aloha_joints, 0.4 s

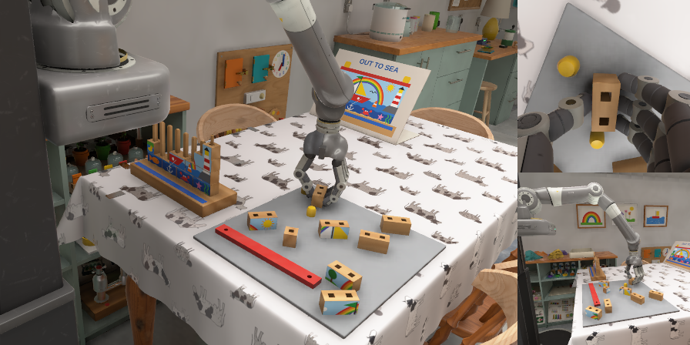R joints -9 74 -19 76 22 40 30, 681 -40 42, 1 -2 -100, 45 -89 2, 24, tips 0 -24 175, 30 24 178, 0 24 178, -30 24 178. Torso joints 936. Base. Camera -275 -646 612, 68 59 -43, 68 -73 8
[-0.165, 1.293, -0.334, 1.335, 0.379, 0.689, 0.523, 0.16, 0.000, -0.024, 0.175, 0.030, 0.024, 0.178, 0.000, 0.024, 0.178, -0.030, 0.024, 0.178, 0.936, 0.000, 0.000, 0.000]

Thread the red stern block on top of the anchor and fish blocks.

[-0.215, 1.158, -0.346, 1.463, 0.354, 0.698, 0.511, 0.06, 0.000, -0.009, 0.169, 0.030, 0.014, 0.175, 0.000, 0.013, 0.175, -0.030, 0.014, 0.176, 0.936, 0.000, 0.000, 0.000]
